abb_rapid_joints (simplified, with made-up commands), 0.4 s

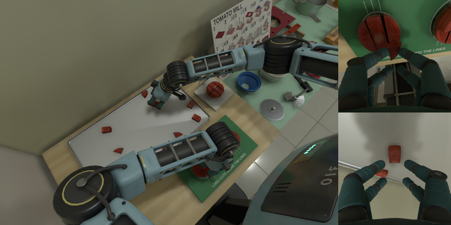R joints 61 16 -86 73 -127 57 119, 560 7 908, 33 23 -91, -56 83 0, 31, tips 19 -24 131, 19 24 131, -19 23 131, -19 -23 131. L joints 71 22 -110 125 -108 73 6, 199 18 934, -23 -4 -97, -15 -99 8, 14, tips 18 14 131, 19 -17 131, -19 -10 129, -19 12 129. Torso joints 825. Base. Camera 247 207 1554, 31 -29 -90, -64 -76 2
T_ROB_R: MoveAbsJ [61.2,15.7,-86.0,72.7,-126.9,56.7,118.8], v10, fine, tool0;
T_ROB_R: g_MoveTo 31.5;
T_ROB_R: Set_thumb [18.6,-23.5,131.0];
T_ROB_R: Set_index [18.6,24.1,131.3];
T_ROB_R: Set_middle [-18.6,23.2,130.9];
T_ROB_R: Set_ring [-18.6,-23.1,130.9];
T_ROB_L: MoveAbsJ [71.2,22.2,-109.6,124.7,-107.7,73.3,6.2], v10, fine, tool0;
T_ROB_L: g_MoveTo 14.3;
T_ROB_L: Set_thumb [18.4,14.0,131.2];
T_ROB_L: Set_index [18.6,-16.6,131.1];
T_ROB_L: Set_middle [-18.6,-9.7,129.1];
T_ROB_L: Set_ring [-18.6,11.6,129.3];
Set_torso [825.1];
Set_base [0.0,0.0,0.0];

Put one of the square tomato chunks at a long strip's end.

T_ROB_R: MoveAbsJ [59.7,14.2,-86.7,69.2,-127.9,53.9,117.4], v40, fine, tool0;
T_ROB_R: g_MoveTo 31.2;
T_ROB_R: Set_index [18.6,24.7,131.5];
T_ROB_R: Set_middle [-18.6,22.9,131.0];
T_ROB_R: Set_ring [-18.6,-23.2,130.8];
T_ROB_L: MoveAbsJ [69.9,22.3,-110.9,123.1,-109.4,72.0,5.7], v20, fine, tool0;
T_ROB_L: g_MoveTo 0.2;
T_ROB_L: Set_thumb [18.4,10.5,129.7];
T_ROB_L: Set_index [18.6,-10.4,129.2];
T_ROB_L: Set_ring [-18.6,11.3,128.9];
